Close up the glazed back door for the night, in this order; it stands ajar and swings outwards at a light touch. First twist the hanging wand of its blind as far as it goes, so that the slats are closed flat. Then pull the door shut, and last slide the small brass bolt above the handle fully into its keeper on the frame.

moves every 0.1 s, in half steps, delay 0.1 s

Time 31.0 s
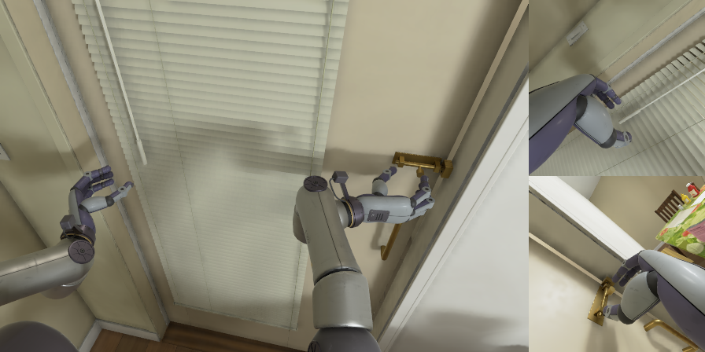C543 R573636389555500584584500445055t516516637i526587638m505589638r485585634 L409650401558500581581500442060t516487637i526411638m505410638r485410634

R495582460500492500500i499493501m500493500 L502500501
R508600483500490500500
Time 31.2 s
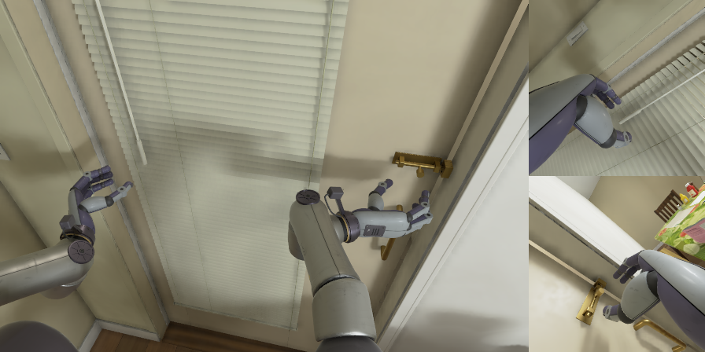C543 R570642382554500584584500446060t517517637i526593637m505593638r485586634 L408650401558500581581500442060t516487637i526411638m506410638r485410634

R515608496500490500500 L501500502
R513610496500490500500
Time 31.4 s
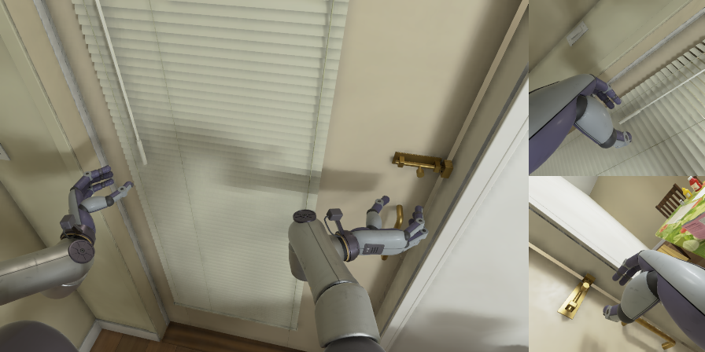C543 R571653381550500587587500450053t516517637i526587638m505587638r485586634 L408650401558500581581500442060t516487637i526411638m505410638r485410634

R514612498500490500500
R516610498500490500500
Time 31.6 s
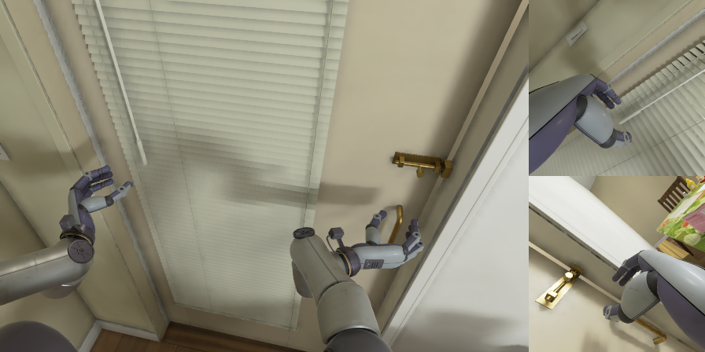C543 R572665380546500589589500454052t516517637i526586638m506586638r485586634 L408650401558500581581500442060t516487637i526411638m506410638r485410634

R515608496498490501500
R513602496498490501500 L499500498
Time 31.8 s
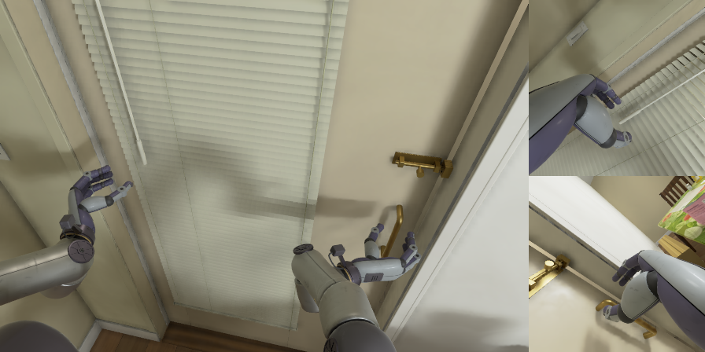C543 R573677380543499590590500457052t516517637i526586638m505586638r485586634 L408650401558500581581500442060t516487637i526411638m506410638r485410634

R510582497500492500500
R508558498500494500500
